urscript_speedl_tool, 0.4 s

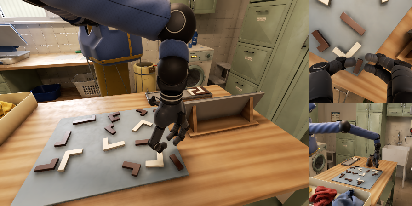R 43 372 344, 0 100 1, 75 -1 67, 19, tips 0 -22 159, 15 20 160, -15 20 160. Camera 430, -1 52 86, 100 1 0

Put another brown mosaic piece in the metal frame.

speedl(in_tool([-0.102, -0.011, 0.030, 0.02, 0.01, 0.60]), a=5)
rq_move(222)
set_thumb([0.000, 0.000, 0.000])
set_index([0.000, 0.000, 0.000])
set_middle([0.000, 0.000, 0.000])
